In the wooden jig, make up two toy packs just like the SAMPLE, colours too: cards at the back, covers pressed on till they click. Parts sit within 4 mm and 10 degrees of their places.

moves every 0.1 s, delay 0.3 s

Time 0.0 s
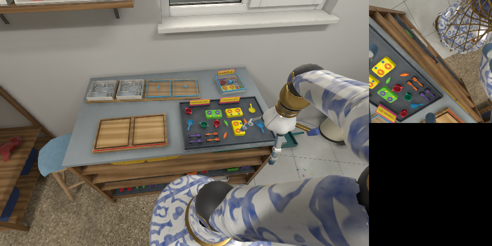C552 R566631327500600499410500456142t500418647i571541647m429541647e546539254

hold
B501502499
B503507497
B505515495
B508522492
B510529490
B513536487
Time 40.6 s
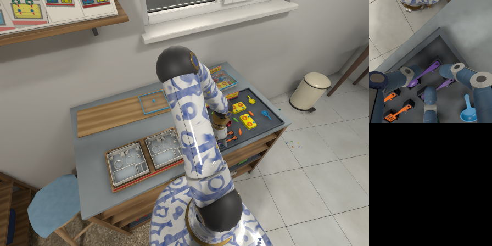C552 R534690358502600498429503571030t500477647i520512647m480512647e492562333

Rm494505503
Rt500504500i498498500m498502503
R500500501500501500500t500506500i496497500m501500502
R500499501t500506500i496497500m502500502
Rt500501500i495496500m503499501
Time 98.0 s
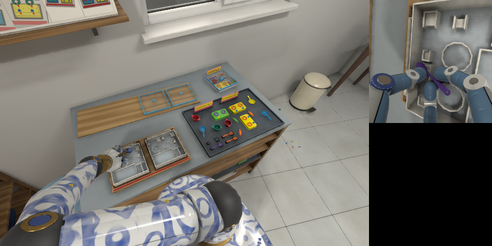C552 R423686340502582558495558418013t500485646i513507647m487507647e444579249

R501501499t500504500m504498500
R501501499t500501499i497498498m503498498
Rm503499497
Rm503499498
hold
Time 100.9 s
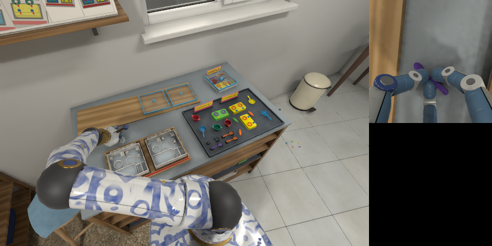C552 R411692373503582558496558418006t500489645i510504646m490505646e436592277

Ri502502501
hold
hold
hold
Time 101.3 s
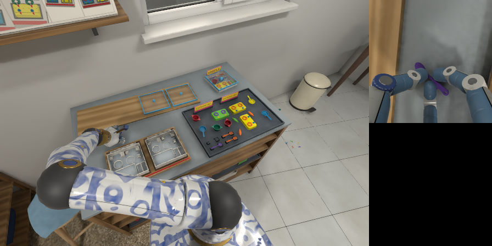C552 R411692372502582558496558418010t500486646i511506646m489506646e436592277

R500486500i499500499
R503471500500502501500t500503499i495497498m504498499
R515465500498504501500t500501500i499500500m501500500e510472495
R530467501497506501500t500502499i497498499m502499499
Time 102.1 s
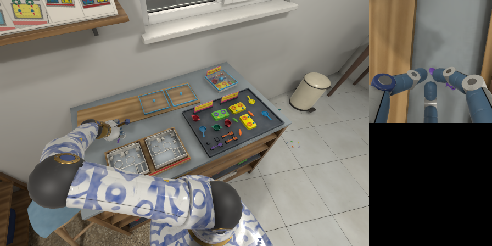C552 R418679372504583556491556417010t500486646i510506646m489507646e440581276

R563500502496513501500e515482518
R562500502496514501500
R562499502496515501500
R563499502496515501500
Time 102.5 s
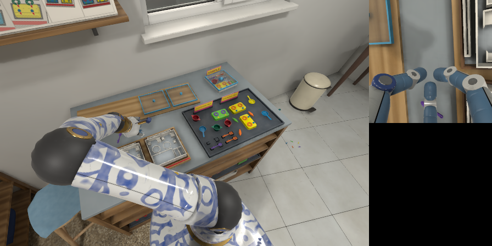C552 R443677373510586550476551418012t500485647i512507646m488507647e448568283

R563500502497515500500
R563500502497515500500
R562500502498515500500
R563500502498515499500
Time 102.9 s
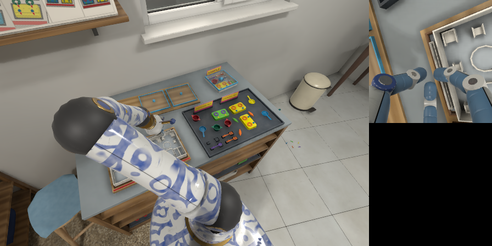C552 R467677373516588544460546421012t500485647i512507647m488507647e457561293

R563500502498514499500e519498525
R563499502498514499500e521499526
R563499502499514499500e524499526
R563500501499513498500e527500527
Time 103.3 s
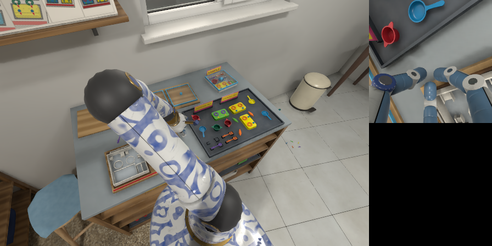C552 R498678373526590535441543432012t500485647i512507647m488507647e467556305

R563500501499512498500e530500527
R562500502500512498500e532502525
R557503501500510498500e532504524
R550507501500508498500
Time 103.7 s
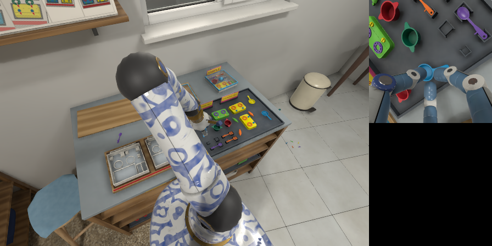C552 R525678374533591527429542444012t500485647i512507647m488507647e478556317

R534515501500507499500
R518521501500505499500
R507515500
hold
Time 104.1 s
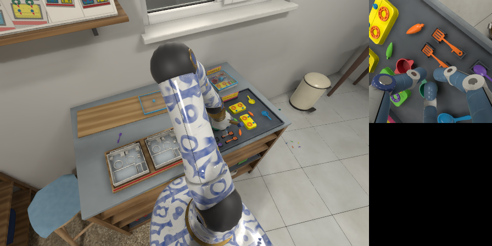C552 R550679374538590521422544455012t500485647i512507647m488507647e492557327

R500500499501500500500
R499500500
hold
hold
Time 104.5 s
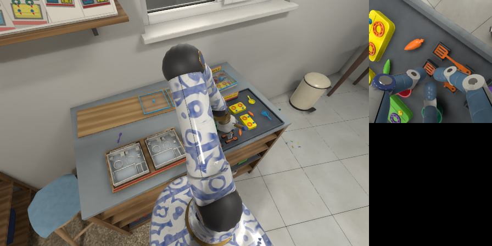C552 R555685374540590519421544459012t500485647i512507647m488507647e496561333

hold
R498503500
R497507500
R498509500
R500508500
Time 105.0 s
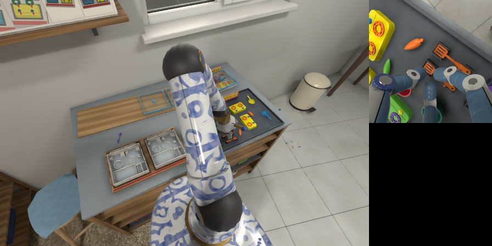C552 R555685374540589519421545459012t500485647i512507647m488507647e496561333

R500507500
R500506500499500500500
R500504500
R500502500500500500500
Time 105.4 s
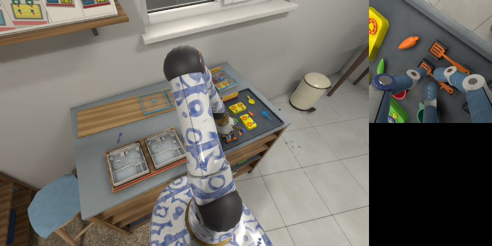C552 R554689374540589519420545459012t500485647i512507647m488507647e496563335

hold
hold
hold
R500501500
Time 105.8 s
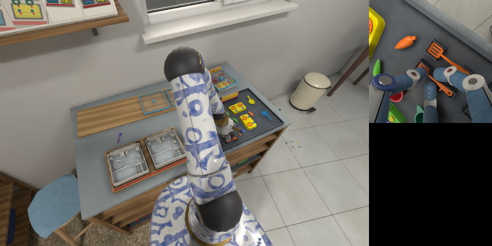C552 R554691374540590519421544459012t500485647i512507647m488507647e496565336

hold
R500501500
hold
hold
Rt500503500i498499500m503499500
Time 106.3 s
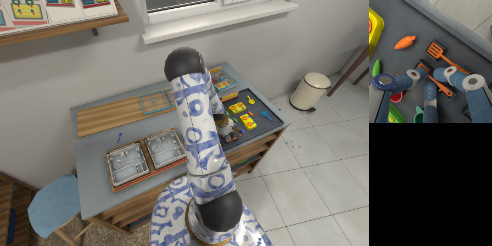C552 R554691374540590519421544459012t500485647i512507647m488507647e497565336

Rt500502499i498499499m503499499
Rt500503498i496498498m504498498
Rt500503499i496498498m504498498
hold
Rm503499499
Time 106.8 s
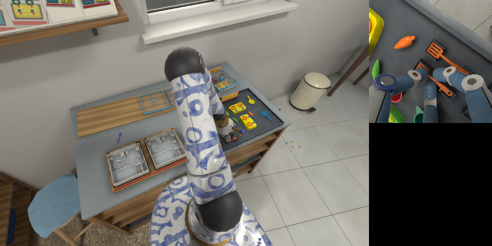C552 R554691374540590519421544459009t500487647i511506647m489506647e497565336

hold
hold
R500501500
hold
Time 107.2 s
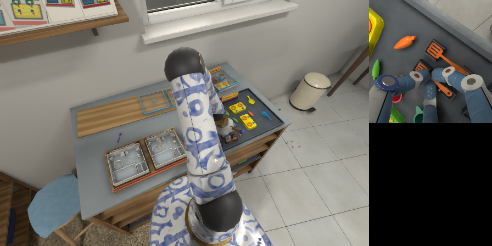C552 R554691374540590519421544459006t500490646i510505646m490505646e497565336

hold
hold
hold
R500499500
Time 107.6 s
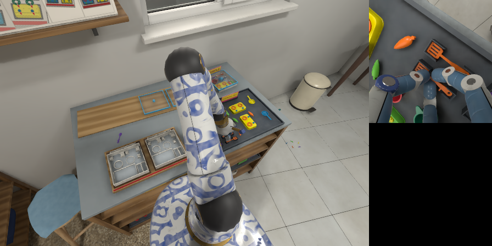C552 R554691374540589519421545459006t500490646i510505646m490505646e497565337

R500497500
R500495500
R501492500
R501483500
R498475500
R484471501
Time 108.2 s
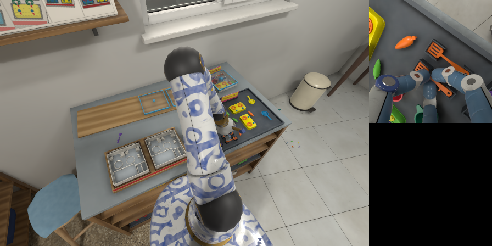C552 R554690374540590519420544459005t500490646i510505646m490505646e496564336

R469473502
R452483504
R441494505
R436499505e447517474
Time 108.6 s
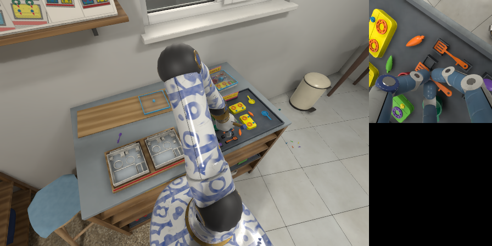C552 R551681374540590519420544459005t500490646i510505646m490505646e491559329

R436500505499500500500e451519473
R436501505
R437501505
R437500505
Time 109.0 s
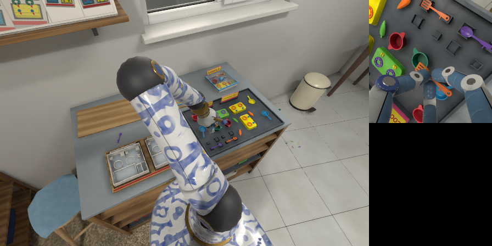C552 R528676376540589519420545459005t500490646i510505646m490505646e471561318

R436500505e472521478
R437501505
R437501505
R438500506499500500500
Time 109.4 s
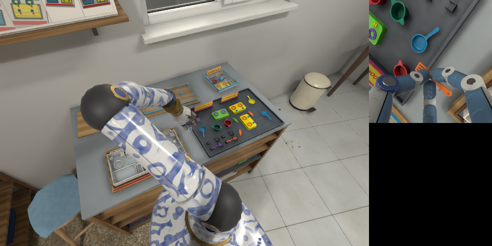C552 R504676378540589519420545459005t500490646i510505646m490505646e455569307

R437500506e486523493
R437500506e487524496
R438501506e490524501
R440504506e493525506
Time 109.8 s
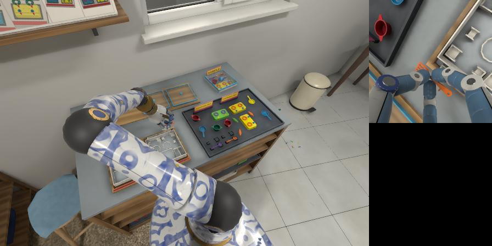C552 R477676381541589519421545459005t500490646i510505646m490505646e446579300

R445510505e494529511
R460521504
R477530503
R490530503
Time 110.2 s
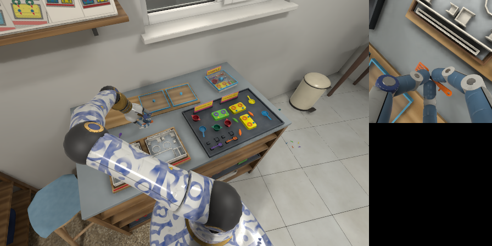C552 R449676383541589519421545459005t500490646i510505646m490505646e441590300

R498524502
R501515501
R500509500
R500505500
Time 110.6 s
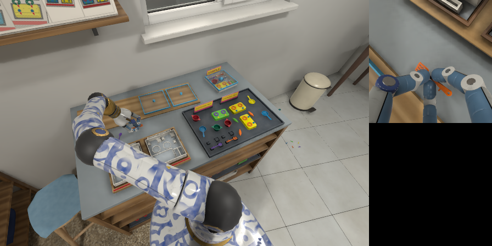C552 R434687384541589519421545459005t500490646i510505646m490505646e440602304

hold
Rt500499500i498500499m502500499
Rt500496500i501502500m499502500
Rt500495501i503503501m497503501
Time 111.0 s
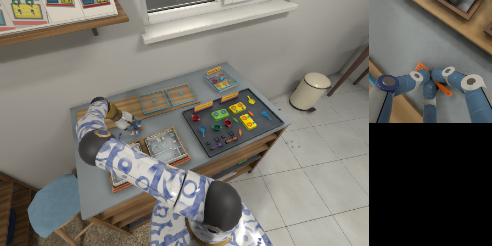C552 R434692384541589519421545459005t500490646i510505646m490505646e440604305

hold
hold
hold
hold
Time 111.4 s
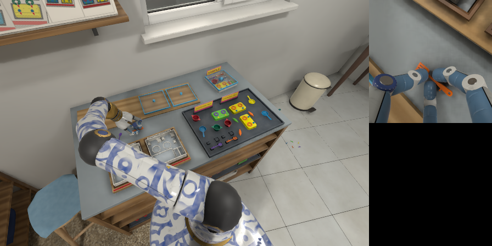C552 R434692384540590519421545459010t500487646i511506646m489506646e440604305

R500488500
R502475500
R511467497e501476489
R523467494500501500500e501472485
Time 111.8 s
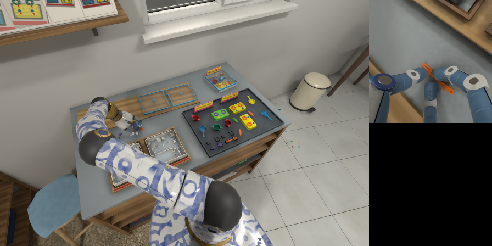C552 R434692384540590519421545459014t500485646i513507647m487507647e440604305

R538478489500502500500
R550491486500502499500
R556497485500502499500
R557499484500502499500e506478491
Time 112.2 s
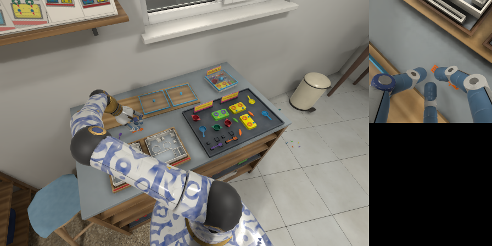C552 R439680383540590519420544459014t500485646i513507647m487507647e440594301

R558500484500503499500e507481494
R557500485e509482498
R557500485500502499500e510483502
R558500485500503498500
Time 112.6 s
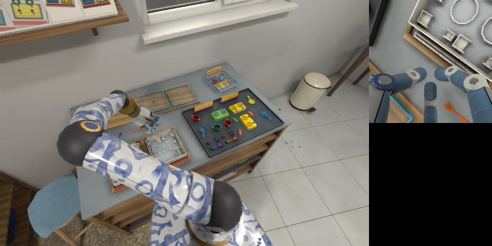C552 R462678377540590518419544461014t500485646i513507647m487507647e443582295

R558500485500503498500
R558500485500503499500
R557499485
R557499485500502499500
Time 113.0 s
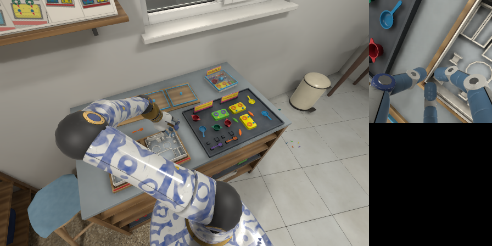C552 R486678370541589517418545464014t500485646i513507647m487507647e448574296

R557500485500503499500e524486521
R556501486e527487524
R552503487500502499500
R545507488
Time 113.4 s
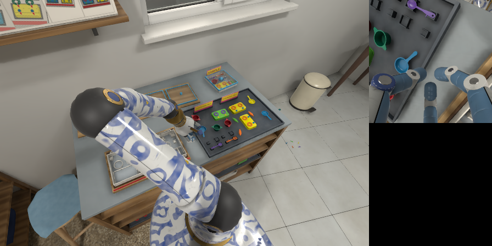C552 R511678364542589515417545467014t500485647i513507647m487507647e457565303

R530515492
R515520496500501500500
R505514498
hold
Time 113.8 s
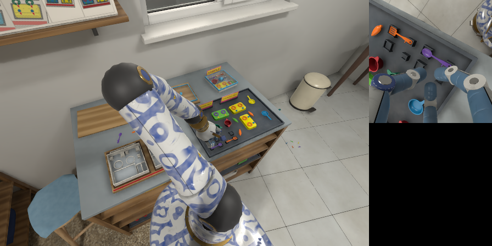C552 R533680357543589513416545469014t500485647i513507647m487507647e471559315

R500500500
hold
R500500500
hold
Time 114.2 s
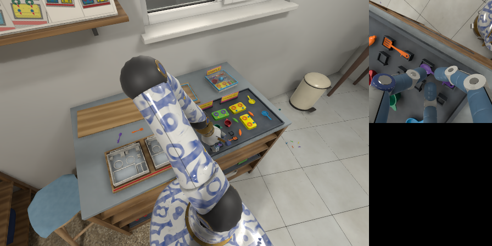C552 R537685356544589513416545470014t500485647i513507647m487507647e475561321

R501502501
R502506502501500499500
R502508502
R501509501
R500508500
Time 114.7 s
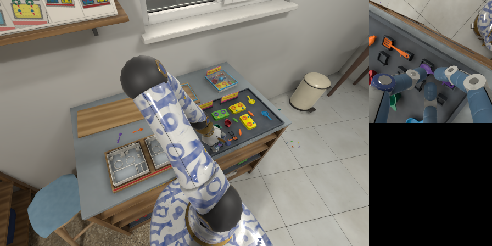C552 R538686356543589513416545470014t500485647i513507647m487507647e476561322

R500506501
R500504500
R500503500
R500502500
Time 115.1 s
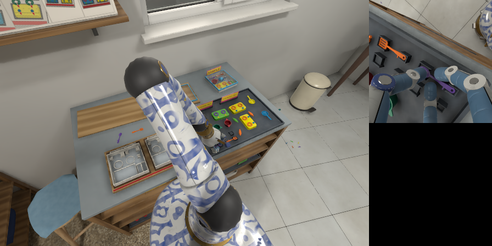C552 R538689357544589514417546470014t500485647i513507647m487507647e476564325

hold
hold
R500501499500500498500t500503500i498499500m502499500
R499501498501500496500t500505500i496498500m504498500
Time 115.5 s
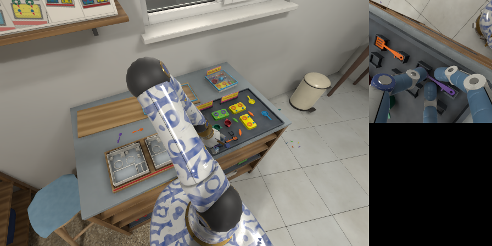C552 R538691357544589514417546470013t500485647i513507647m487507647e476565326

Ri496498500
Rt500502499i497498498m504499498
Ri497499498
R500501500
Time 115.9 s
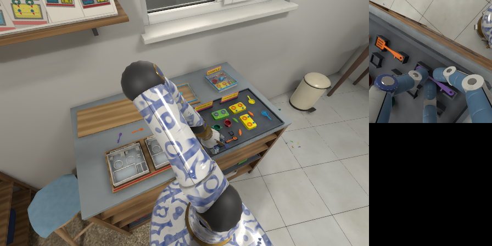C552 R538691357547587515418549470008t500489647i511506647m489505647e474566325

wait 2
R500499500
R500497500
R500495500
R500492500
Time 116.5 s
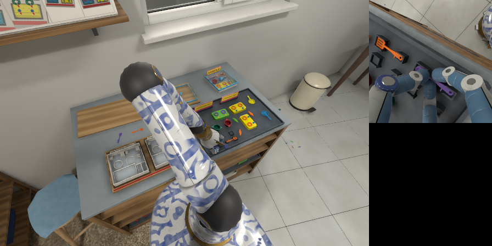C552 R538691357547587515418550471006t500489646i510505646m490505646e472567325

R500485500
R498478501500500499500
R487476506
R473479513e470504470
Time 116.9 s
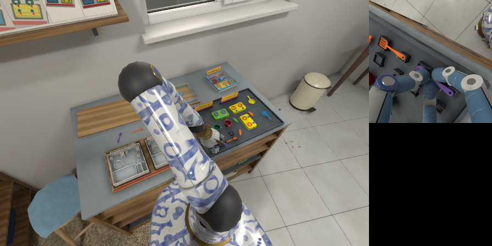C552 R538689357547587515418550470006t500490646i510505646m490505646e472566323

R459487520e464515472
R450495524e463524476
R446500526e467527480
R446501526e474526485
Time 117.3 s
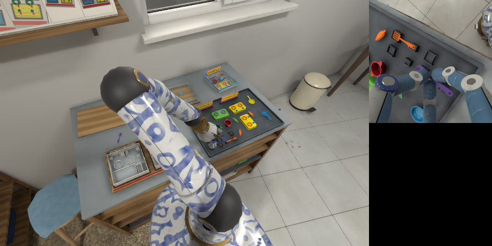C552 R532679359548587515418550471006t500490646i510505646m490505646e465563313

R446501525e480524490
R446500526e484523494
R447500526e488522499
R447500526499499501500e490523503
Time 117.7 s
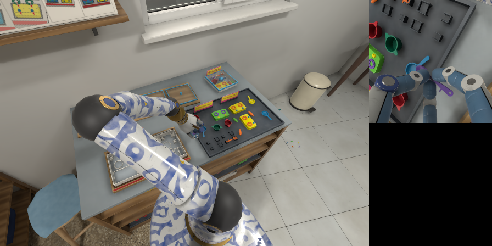C552 R510678370548586515419551471006t500490646i510505646m490505646e451574304

R447501526
R447501526
R449503526
R453507524
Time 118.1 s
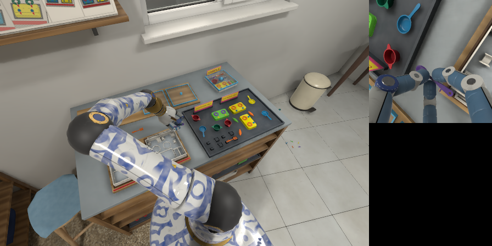C552 R486678382548586515419551470006t500490646i510505646m490505646e444584303

R465517519
R478525512e500528513
R490526506
R497523503
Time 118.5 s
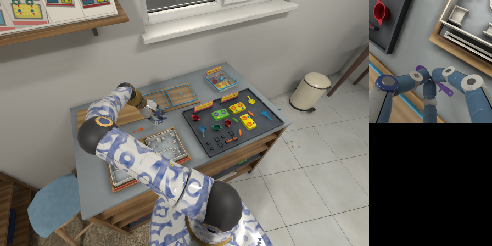C552 R464679392549586515419551470006t500490646i510505646m490505646e443595309

R500516501
R501509501
R501504500
R501502500m502500499
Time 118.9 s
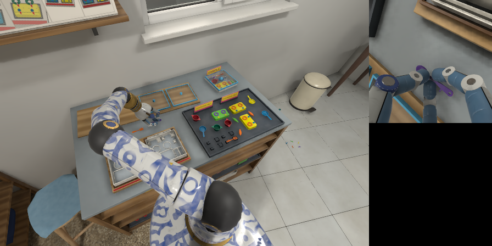C552 R458690395548586515419550470006t500490646i510505646m490505646e444605313

Rt500499500i499500499m501501500
Rt500497500i501501500m499502500
Rt500496501i502502501m497503501
Ri502502501
